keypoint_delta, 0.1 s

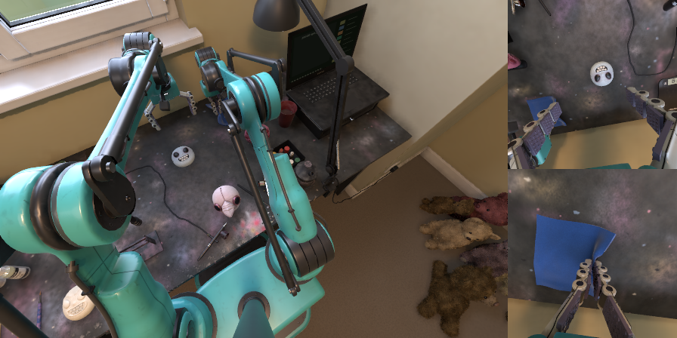R -165 743 694, 0 100 0, -88 0 -48, 4. L -265 577 494, 0 100 0, -85 0 -53, 116. Camera 787, 0 88 47, 100 0 0

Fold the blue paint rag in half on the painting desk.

R526477514496500498504500502 L500500500500500500500500500
